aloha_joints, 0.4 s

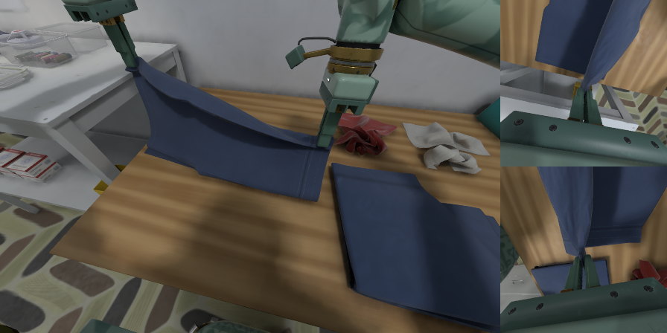R joints 127 21 -87 86 -113 129 -69, 546 -74 904, -18 0 -98, 98 2 -18, 7. L joints 145 47 -101 72 -127 139 -117, 616 358 997, 3 1 -100, -100 -1 -3, 4. Torso joints 104. Base. Head 12 50. Camera 263 16 1125, 63 13 -77, 21 -98 0
[2.535, 0.815, -1.760, 1.255, -2.214, 2.421, -2.042, 0.03, 2.223, 0.360, -1.518, 1.507, -1.977, 2.259, -1.196, 0.06, 0.104, 0.000, 0.000, 0.000, 0.209, 0.871]

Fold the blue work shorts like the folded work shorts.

[2.435, 0.730, -1.731, 1.097, -2.203, 2.309, -2.045, 0.00, 2.213, 0.311, -1.578, 1.366, -1.965, 2.270, -1.306, 0.07, 0.104, 0.000, 0.000, 0.000, 0.206, 0.871]
